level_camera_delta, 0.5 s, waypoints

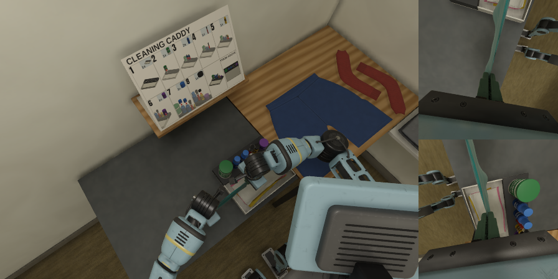R 165 1012 258, 0 100 0, -60 0 80, 2. L -9 1010 125, 0 100 -1, 59 0 -80, 2. Base. Camera 1210, 0 92 40, 100 0 0

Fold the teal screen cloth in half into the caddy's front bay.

R499500500500500500498 L499500500500500500498 B494490500
